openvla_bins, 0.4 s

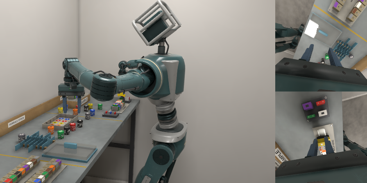R -119 5 2069, -6 97 22, 98 10 -19, 23. L -297 86 1242, -4 98 22, -100 -2 -9, 50. Base. Camera 1457, 4 -97 -23

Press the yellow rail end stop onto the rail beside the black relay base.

128 147 131 128 127 128 23 128 128 128 128 128 128 115 128 128 128
